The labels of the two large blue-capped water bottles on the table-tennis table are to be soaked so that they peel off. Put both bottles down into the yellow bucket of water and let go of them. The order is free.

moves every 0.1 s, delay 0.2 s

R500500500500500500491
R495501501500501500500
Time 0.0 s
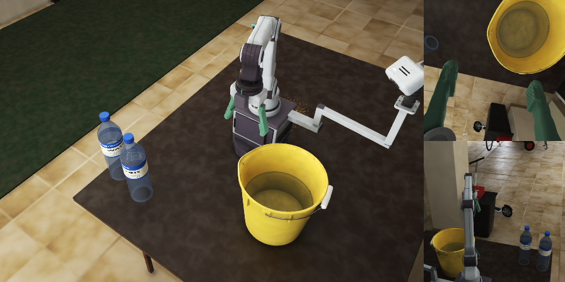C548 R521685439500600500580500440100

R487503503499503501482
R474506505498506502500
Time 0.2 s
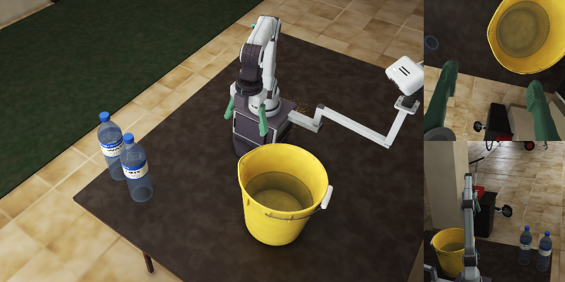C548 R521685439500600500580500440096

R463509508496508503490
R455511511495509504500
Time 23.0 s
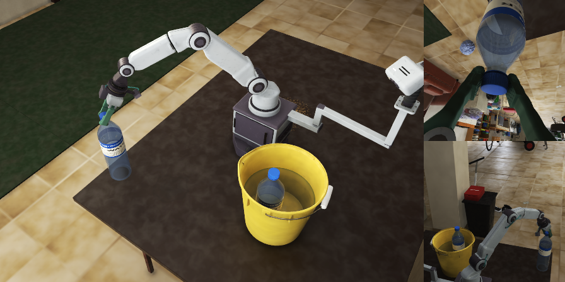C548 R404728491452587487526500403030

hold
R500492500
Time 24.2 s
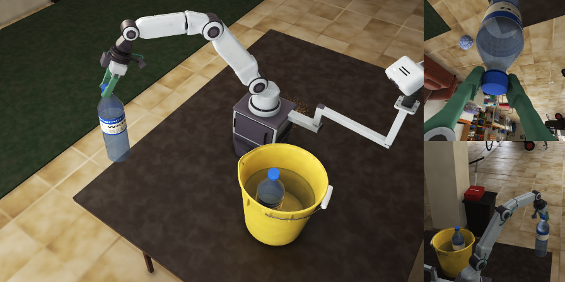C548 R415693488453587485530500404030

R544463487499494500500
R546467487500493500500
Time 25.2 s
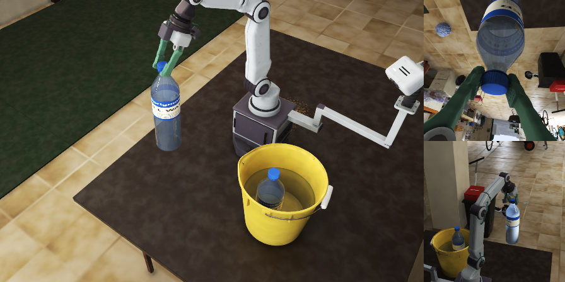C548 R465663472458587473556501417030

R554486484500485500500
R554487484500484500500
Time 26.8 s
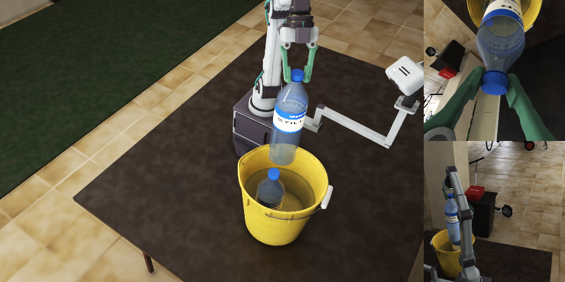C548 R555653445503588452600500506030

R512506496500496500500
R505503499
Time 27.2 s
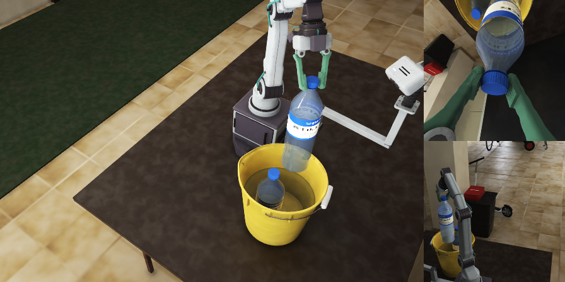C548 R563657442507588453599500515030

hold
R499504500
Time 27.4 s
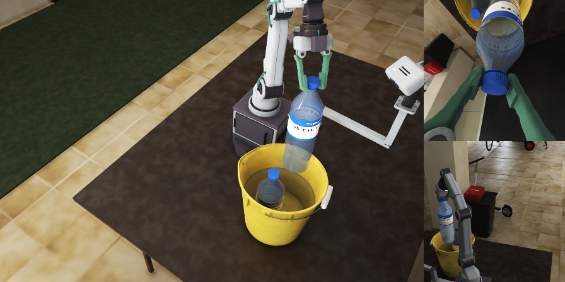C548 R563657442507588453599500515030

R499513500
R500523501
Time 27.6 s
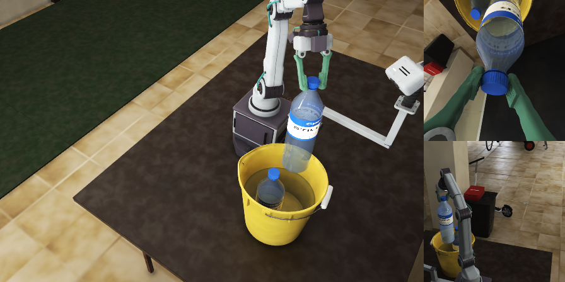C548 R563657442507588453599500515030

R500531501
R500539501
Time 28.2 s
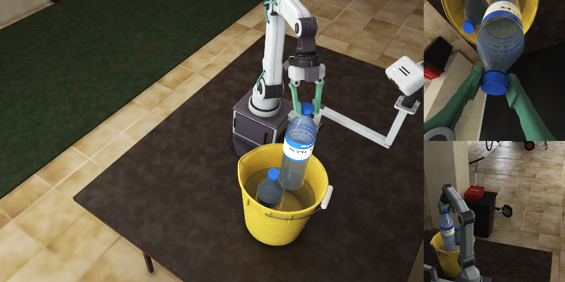C548 R563681442507588453599500515030

R500545501
R500543501
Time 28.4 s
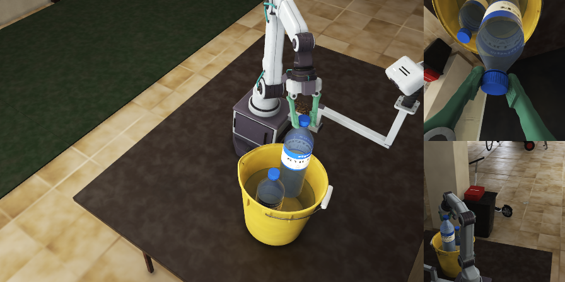C548 R563692442507588453599500515030

R500541500
R500537500
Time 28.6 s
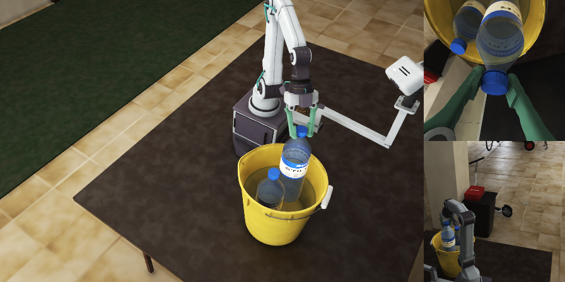C548 R563703442507588453599500515030

R500533501
R500526501
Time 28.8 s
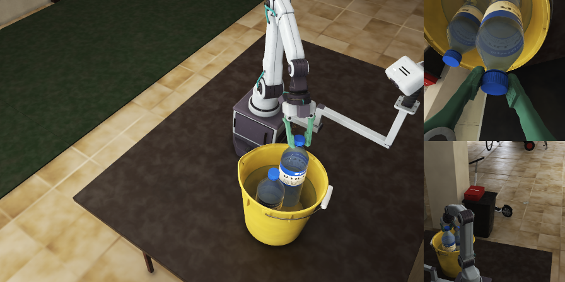C548 R563713442507588453599500515030

R500520501
R499514500
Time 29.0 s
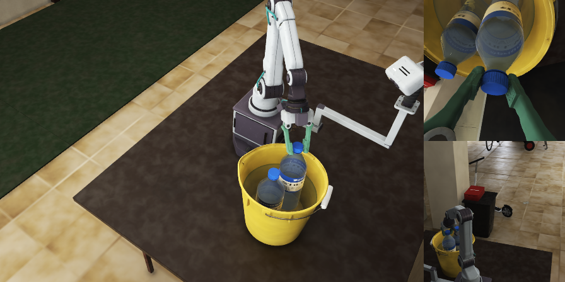C548 R563720442507588453599500515030

R499510501
R500507501
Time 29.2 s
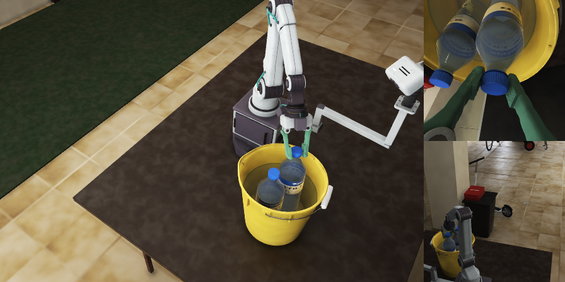C548 R563724442507588453599500515030

R500505501
R500502500
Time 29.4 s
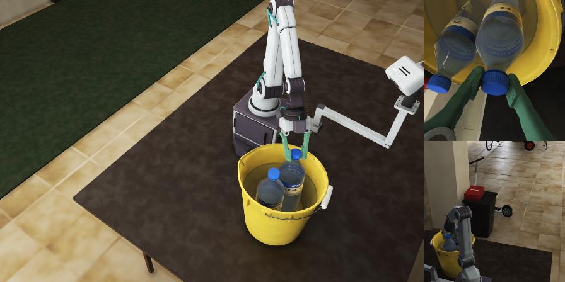C548 R563726442507588453599500515030

hold
hold
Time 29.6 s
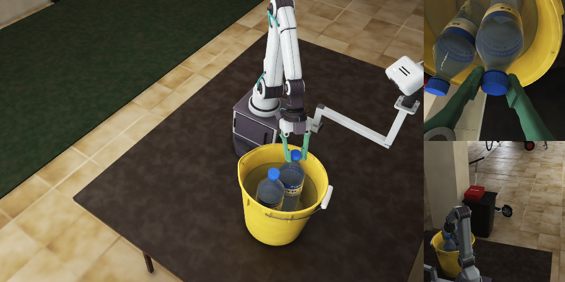C548 R563727442507588453599500515030

R500501500500500500540
R500501500500500500540
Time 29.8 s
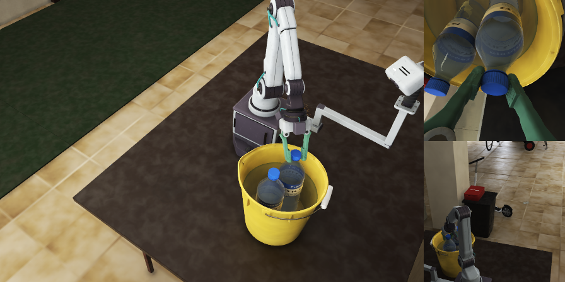C548 R563727442508588453599500515029

R500500500500500500540
R500499501500500501540
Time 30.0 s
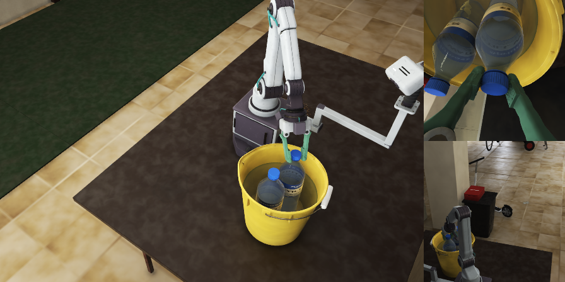C548 R563727442508588453599499515029

R499494502500500501540
R499487503500500500540
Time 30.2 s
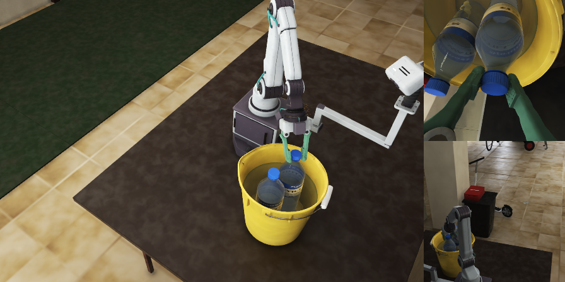C548 R563727442508588453599500515029

R499478506500500500539
R499470508
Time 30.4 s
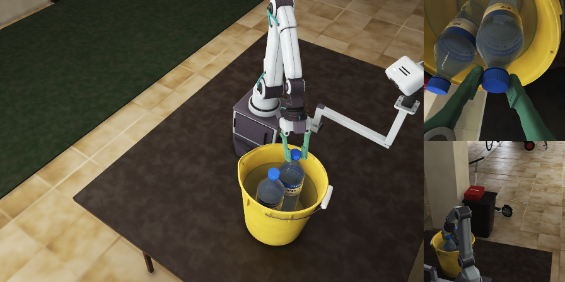C548 R563725442507588453599500515040

R498461509
R498457510
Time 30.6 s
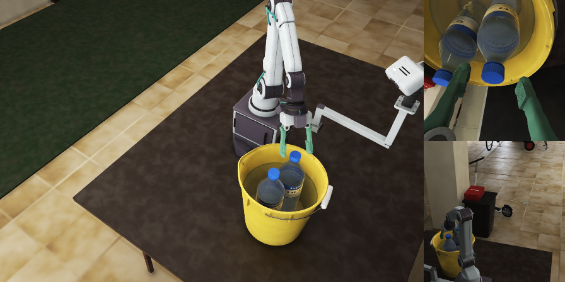C548 R563720444507588453599500515072

R499460510
R499466509
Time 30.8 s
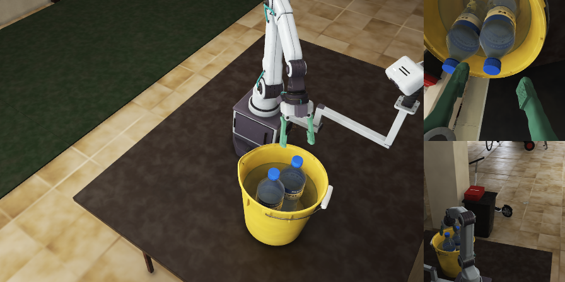C548 R562711446507588453599500515072

R499475507
R499483504
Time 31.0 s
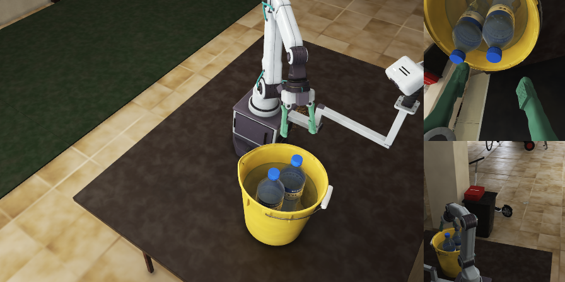C548 R562702448507588453599500515072

R500492501
R500498500
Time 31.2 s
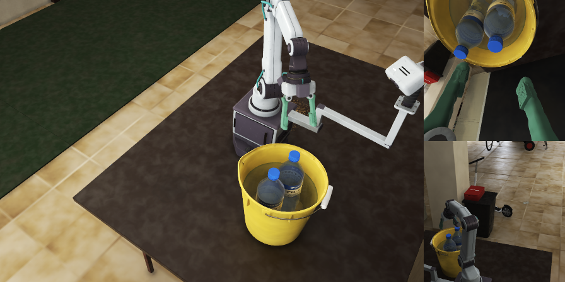C548 R562697450507588453599500515072

R500500500
hold
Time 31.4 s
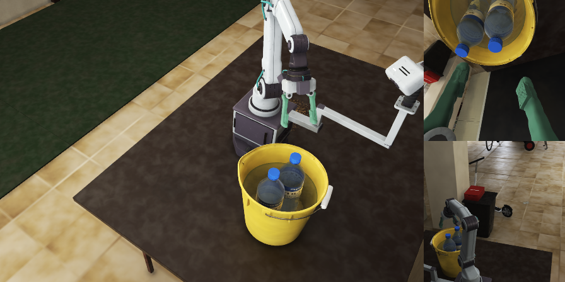C548 R562696450507588453599500515072

hold
hold
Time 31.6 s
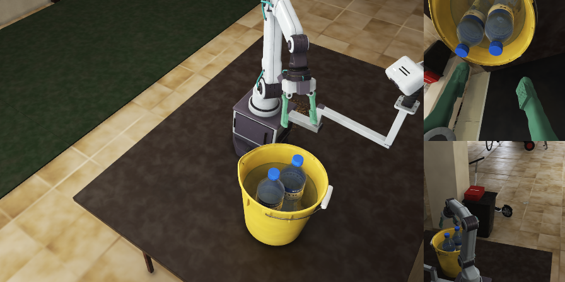C548 R562696450507588453599500515072

hold
hold
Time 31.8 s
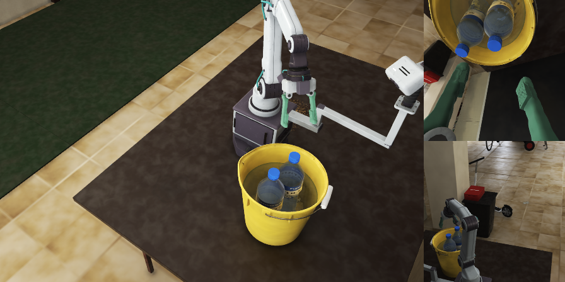C548 R562696450507588453599500515072

hold
hold
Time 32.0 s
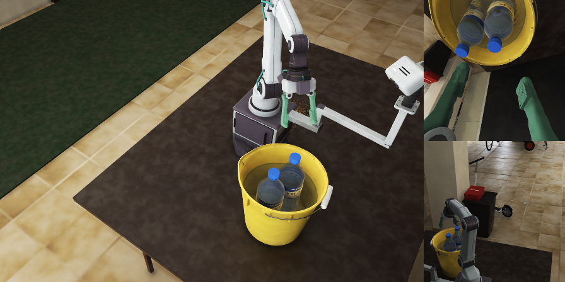C548 R562696450507588453599500515072

hold
hold
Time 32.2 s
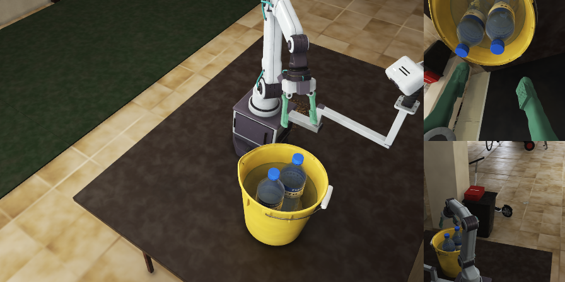C548 R562696450507588453599500515072

hold
hold
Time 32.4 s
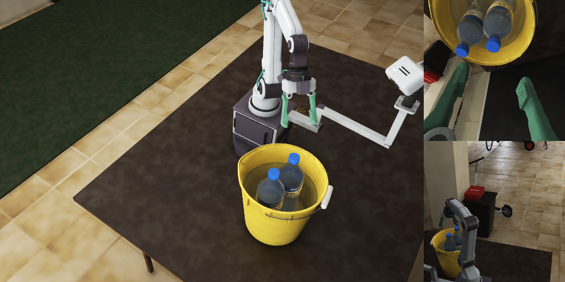C548 R562696450507588453599500515072

hold
hold
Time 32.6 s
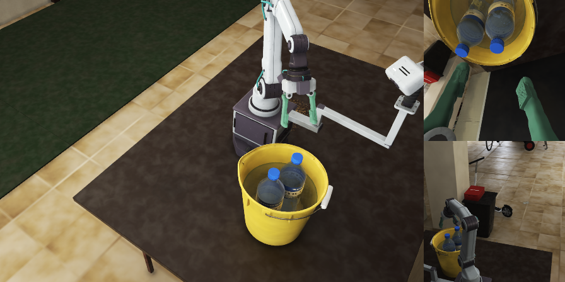C548 R562696450507588453599500515072

hold
hold
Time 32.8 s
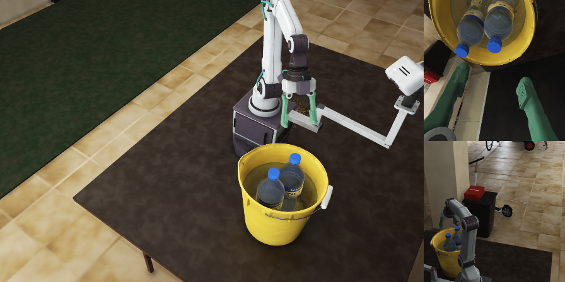C548 R562696450507588453599500515072

hold
hold
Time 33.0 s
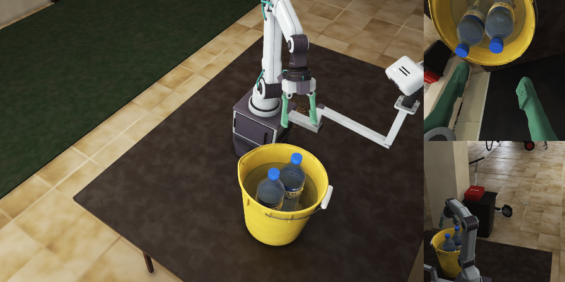C548 R562696450507588453599500515072

hold
hold
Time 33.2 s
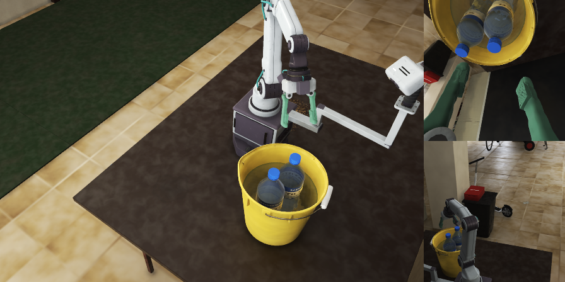C548 R562696450507588453599500515072

hold
hold
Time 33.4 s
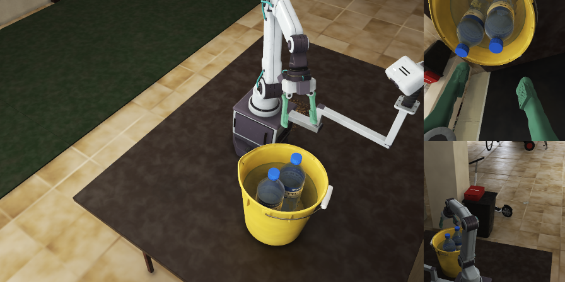C548 R562696450507588453599500515072

done
